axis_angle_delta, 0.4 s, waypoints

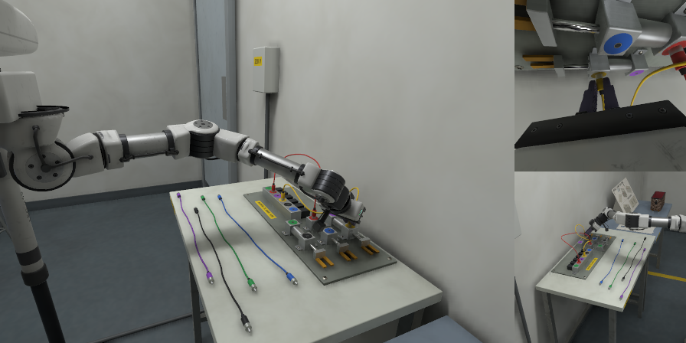R 986 -100 918, 65 31 -70, -42 91 1, 12. Base. Camera 430 -699 1335, 37 87 -33, 92 -38 1

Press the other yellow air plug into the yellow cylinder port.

position: 0.0 0.0 0.0; gripper: 2.8
base: 0.0 0.0 0.0
